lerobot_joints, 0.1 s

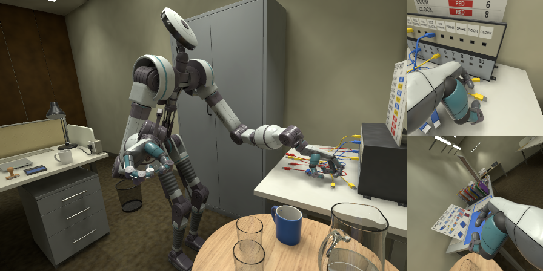R joints 8 19 31 133 -13 -63 111, 536 -618 1040, 93 -16 -34, -17 -99 1, 6, tips 24 39 133, 26 77 136, 9 54 93. L joints 49 16 -33 89 2 -62 84, 854 57 810, 35 -47 -81, -81 -59 0, 23, tips 24 -28 134, 25 -88 135, 9 -54 93. Torso joints 492. Base. Camera 909 -915 1251, -58 77 -24, 81 59 -7
{"right_j1.pos": 7.7, "right_j2.pos": 18.6, "right_j3.pos": 31.4, "right_j4.pos": 132.8, "right_j5.pos": -12.6, "right_j6.pos": -63.2, "right_j7.pos": 110.9, "right_grip.pos": 5, "right_thumb_x.pos": 24.2, "right_thumb_y.pos": 38.8, "right_thumb_z.pos": 133.3, "right_index_x.pos": 26.3, "right_index_y.pos": 77.3, "right_index_z.pos": 135.7, "right_middle_x.pos": 8.9, "right_middle_y.pos": 54.0, "right_middle_z.pos": 92.8, "left_j1.pos": 48.7, "left_j2.pos": 15.9, "left_j3.pos": -32.6, "left_j4.pos": 89.3, "left_j5.pos": 1.6, "left_j6.pos": -61.5, "left_j7.pos": 84.1, "left_grip.pos": 19, "left_thumb_x.pos": 24.1, "left_thumb_y.pos": -28.0, "left_thumb_z.pos": 133.5, "left_index_x.pos": 25.1, "left_index_y.pos": -88.0, "left_index_z.pos": 135.0, "left_middle_x.pos": 8.9, "left_middle_y.pos": -54.3, "left_middle_z.pos": 93.2, "t1.pos": 492.5, "forward.pos": 0.0, "left.pos": 0.0, "turn_left.pos": 0.0}

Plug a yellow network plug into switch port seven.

{"right_j1.pos": 7.7, "right_j2.pos": 18.7, "right_j3.pos": 31.4, "right_j4.pos": 132.7, "right_j5.pos": -12.6, "right_j6.pos": -63.3, "right_j7.pos": 110.9, "right_grip.pos": 6, "right_thumb_x.pos": 24.2, "right_thumb_y.pos": 38.6, "right_thumb_z.pos": 133.3, "right_index_x.pos": 26.0, "right_index_y.pos": 76.5, "right_index_z.pos": 135.9, "right_middle_x.pos": 8.9, "right_middle_y.pos": 54.0, "right_middle_z.pos": 92.9, "left_j1.pos": 49.5, "left_j2.pos": 20.6, "left_j3.pos": -33.2, "left_j4.pos": 87.4, "left_j5.pos": 13.9, "left_j6.pos": -51.0, "left_j7.pos": 76.8, "left_grip.pos": 10, "left_thumb_x.pos": 24.2, "left_thumb_y.pos": -33.9, "left_thumb_z.pos": 133.2, "left_index_x.pos": 26.1, "left_index_y.pos": -78.0, "left_index_z.pos": 136.0, "left_middle_x.pos": 8.9, "left_middle_y.pos": -54.4, "left_middle_z.pos": 92.4, "t1.pos": 492.3, "forward.pos": 0.0, "left.pos": 0.0, "turn_left.pos": 0.0}
